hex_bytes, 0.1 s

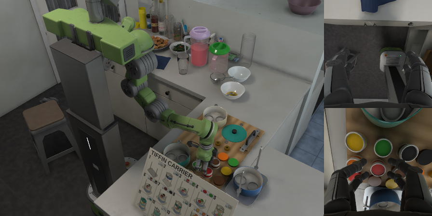R 149 1190 920, 0 100 0, 45 0 89, 48, tips 19 -33 146, 18 31 146, -18 30 146, -18 -31 146. L -244 1102 1765, 0 100 0, 77 0 -64, 126, tips 18 74 147, 18 -74 147, -18 -74 147, -18 74 147. Base. Camera 1253, -3 66 75, 100 5 0

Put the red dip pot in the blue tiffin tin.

7FE7FB852800800800975800800800800800800800800800800800800800800800800800800000800800800800800800800800800800800800800800800
